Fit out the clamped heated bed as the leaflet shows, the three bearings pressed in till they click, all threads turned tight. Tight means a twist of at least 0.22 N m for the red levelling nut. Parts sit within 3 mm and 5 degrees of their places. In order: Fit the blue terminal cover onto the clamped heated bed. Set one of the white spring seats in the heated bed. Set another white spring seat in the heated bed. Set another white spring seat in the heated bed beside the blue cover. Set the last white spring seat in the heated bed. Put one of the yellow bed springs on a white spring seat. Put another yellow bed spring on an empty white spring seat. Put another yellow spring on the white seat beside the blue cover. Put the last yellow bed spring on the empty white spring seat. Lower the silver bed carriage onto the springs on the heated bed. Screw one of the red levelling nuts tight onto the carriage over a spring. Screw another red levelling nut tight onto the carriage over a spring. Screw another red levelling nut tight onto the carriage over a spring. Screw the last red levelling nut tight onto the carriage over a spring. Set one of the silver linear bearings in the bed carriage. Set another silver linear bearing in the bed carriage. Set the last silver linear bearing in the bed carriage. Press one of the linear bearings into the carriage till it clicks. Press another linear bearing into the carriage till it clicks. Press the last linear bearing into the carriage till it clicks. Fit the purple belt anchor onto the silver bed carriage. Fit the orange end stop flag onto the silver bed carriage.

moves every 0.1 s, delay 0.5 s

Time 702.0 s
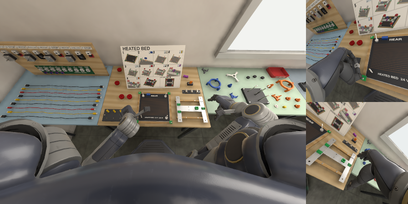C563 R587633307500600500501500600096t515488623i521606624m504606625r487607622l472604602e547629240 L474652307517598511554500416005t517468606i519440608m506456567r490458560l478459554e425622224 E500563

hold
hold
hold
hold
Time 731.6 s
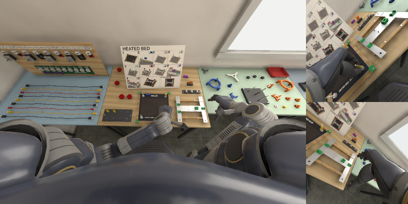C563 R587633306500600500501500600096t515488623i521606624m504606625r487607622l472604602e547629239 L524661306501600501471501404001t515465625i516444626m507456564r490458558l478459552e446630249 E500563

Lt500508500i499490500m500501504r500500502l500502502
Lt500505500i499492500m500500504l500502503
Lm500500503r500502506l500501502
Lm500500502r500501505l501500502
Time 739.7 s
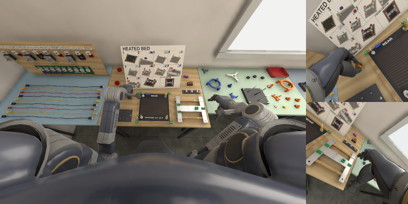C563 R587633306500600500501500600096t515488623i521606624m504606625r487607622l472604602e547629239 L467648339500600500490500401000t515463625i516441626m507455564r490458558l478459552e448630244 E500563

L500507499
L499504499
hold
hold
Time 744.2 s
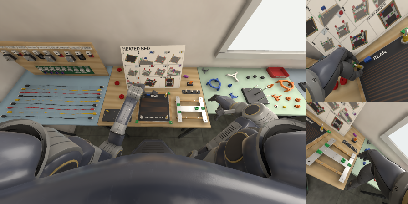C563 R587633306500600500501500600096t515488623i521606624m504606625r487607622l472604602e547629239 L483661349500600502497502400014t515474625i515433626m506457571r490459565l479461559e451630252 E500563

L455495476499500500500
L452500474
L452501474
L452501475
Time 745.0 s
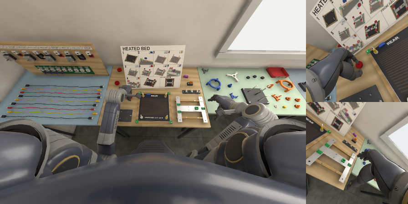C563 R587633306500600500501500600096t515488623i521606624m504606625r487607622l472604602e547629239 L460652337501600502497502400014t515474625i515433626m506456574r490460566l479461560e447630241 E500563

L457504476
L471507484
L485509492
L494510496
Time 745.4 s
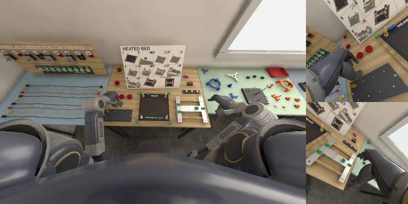C563 R587633306500600500501500600096t515488623i521606624m504606625r487607622l472604602e547629239 L439652327501600501497501400014t515474625i515433626m506456574r490460566l479461560e445628229 E500563

L499509498
hold
hold
hold
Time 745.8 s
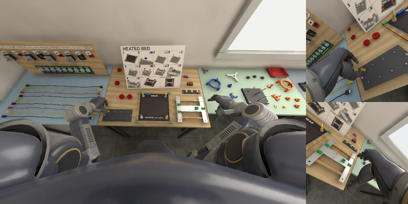C563 R587633307500600500501500600096t515488623i521606624m504606625r487607622l472604602e548629240 L423655319500600500497500400014t515474625i515433626m506456574r490460566l479461560e448626225 E500563

hold
hold
L500507500
L500514500
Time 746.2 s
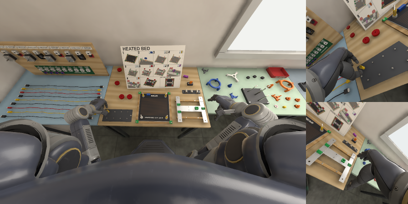C563 R587633307500600500501500600096t515488623i521606624m504606625r487607622l472604602e547629239 L423658318500600500497500400014t515474625i515433626m506456574r490460566l479461560e448626224 E500563

L500515500
L500513499
L500507499
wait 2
Lt500495500i500505500
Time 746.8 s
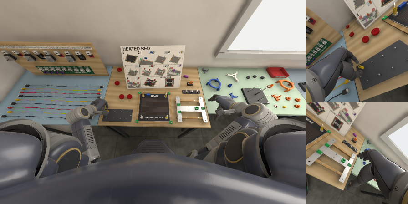C563 R587633306500600500501500600096t515488623i521606624m504606625r487607622l472604602e547629239 L423661318500600500497500400014t515474625i515433626m506456574r490460566l479461560e447626223 E500563

Lt500494500i500506500
Lt500494500i500506500
Lt500495500i500506500
Lt500495500i501506500
Lt500495500i501507500
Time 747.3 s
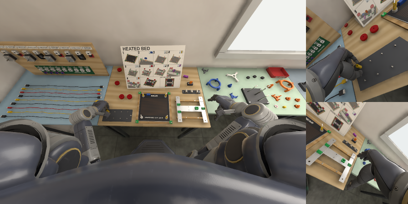C563 R587633307500600500501500600096t515488623i521606624m504606625r487607622l472604602e547629239 L423664318500600500497500400014t515474625i515433626m506456574r490460566l479461560e447625222 E500563

Lt500498499i500504499
Lt501494498i501507497m500500498r500500499l500500499
Lt501492497i501508496m500500497r500500497l501500497
Lt501491497i501509497m500500497
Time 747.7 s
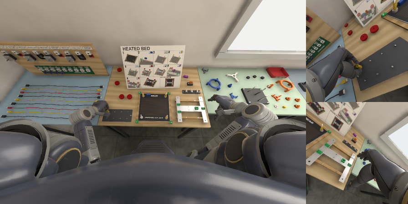C563 R587633307500600500501500600096t515488623i521606624m504606625r487607622l472604602e547629239 L423664318500600500497500400004t515467625i515440626m506456574r490460566l479461560e447625222 E500563

Lm500500497r500500497l501500497
Lm500500497r500500497l500500497
Lt501492498m500500497r500500497
L500499499
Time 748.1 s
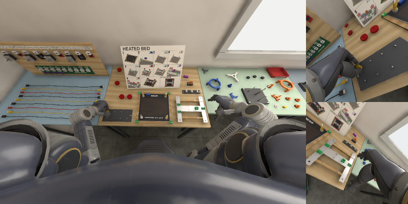C563 R587633307500600500501500600096t515488623i521606624m504606625r487607622l472604602e547629239 L423664318500600500497500400002t515466625i516443626m506456574r490460566l479461559e447625222 E500563

L500495499m500500497r500499498l500499498
L501489499
L507483498500503500500
L516479496500506499500t500492498m500500498r499499499l500499499
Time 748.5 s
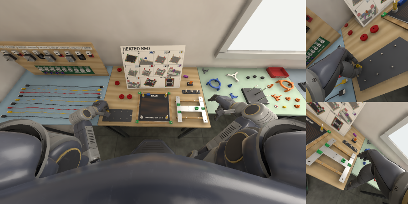C563 R587633306500600500501500600096t515488623i521606624m504606625r487607622l472604602e547629239 L423664318500600500497500400000t515465624i516442626m506456570r490460562l479461556e447625222 E500563

L531480493500510499500
L544484491500513500500
L549487490500513499500
L550489490500512499500
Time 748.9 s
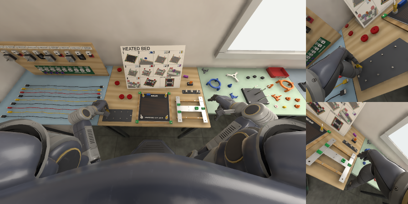C563 R587633306500600500501500600096t515488623i521606624m504606625r487607622l472604602e548629239 L423662318500600500497500400001t515465624i516443626m506456567r491459559l479460553e447626222 E500563

L550489490499512499500
L549489490499512499500
L549489491500511499500
L550489491500511499500
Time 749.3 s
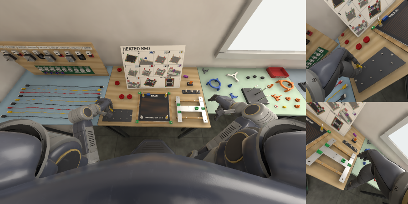C563 R587633306500600500501500600096t515488623i521606624m504606625r487607622l472604602e548629239 L433654316501600500486500401001t515465625i516443626m507456565r490459558l478459552e445624219 E500563

L548491491500512499500
L542494491500512499500
L528499494500507499500
L514505496
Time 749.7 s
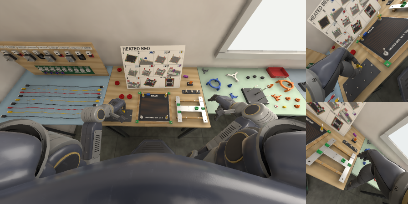C563 R587633307500600500501500600096t515488623i521606624m504606625r487607622l472604602e547629239 L457649312501600499465500406001t515465625i516443626m507456565r490459558l478459552e440622216 E500563

L505508498
L501508499
hold
hold
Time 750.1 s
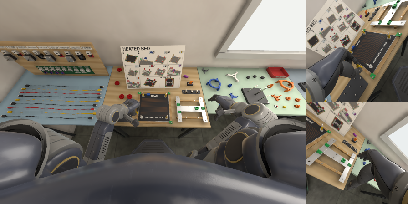C563 R587633307500600500501500600096t515488623i521606624m504606625r487607622l472604602e547629239 L478645308502600499449500414001t515465625i516443626m507456565r490459558l478459552e437624221 E500563

hold
hold
hold
L499501499
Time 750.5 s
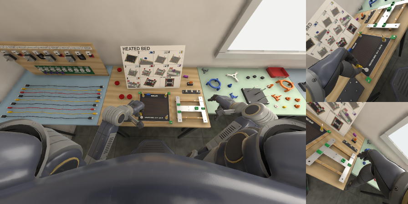C563 R587633307500600500501500600096t515488623i521606624m504606625r487607622l472604602e547629239 L482648307502600499448500415001t515465625i516443626m507456565r490459558l478459552e436624220 E500563

L498502500501500499500
L499502500
L500503499
L500504499
L500505500
L499504499
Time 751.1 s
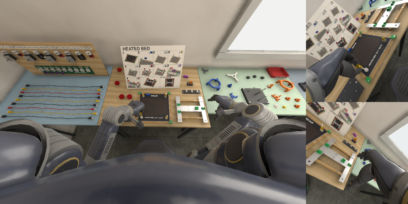C563 R587633307500600500501500600096t515488623i521606624m504606625r487607622l472604602e547629239 L482648307502600499448500415001t515465625i516443626m507456565r490459558l478459552e436624220 E500563

hold
hold
hold
hold
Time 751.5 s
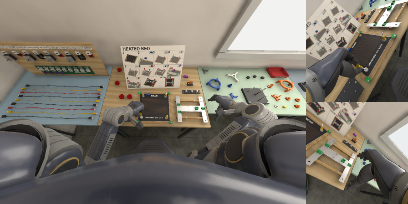C563 R587633307500600500501500600096t515488623i521606624m504606625r487607622l472604602e547629239 L482650307503600500448501415001t515465625i516443626m507456565r490459558l478459552e435623219 E500563

L500509500
L500518500
L500519499
L500517499
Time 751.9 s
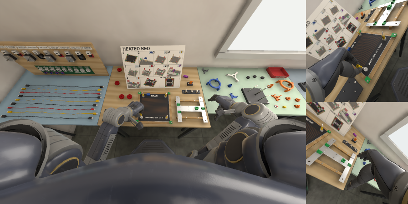C563 R587633307500600500501500600096t515488623i521606624m504606625r487607622l472604602e547629239 L482651307503600500448501415001t515465625i516443626m507456565r490459558l478459552e435623218 E500563

L500513499
L500508499t500494498i501507498r500499499
Lt500498499i500502499r500499500
Lt500501500i500499500r500501500
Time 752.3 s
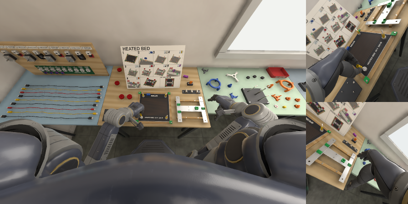C563 R587633307500600500501500600096t515488623i521606624m504606625r487607622l472604602e547629239 L482655307503600499448501415001t515465625i516443626m507456565r490459558l478459552e435622217 E500563

Lt500502500i500498500r500501500
Lt500503500i500497500
Lt500504500i499496500
Lt500507500i499491500m500501503r500500502l500501503
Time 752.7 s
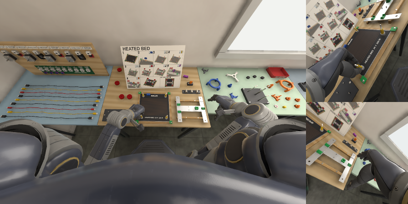C563 R587633307500600500501500600096t515488623i521606624m504606625r487607622l472604602e547629239 L482661307503600500448501415001t515465625i516443626m507456565r490458558l478459552e434622216 E500563

Lt500505500i499493500m500502504r500499504l500501504
Lm500500507r500501505l500501503
Lr500501504
Lr500502503l501500502
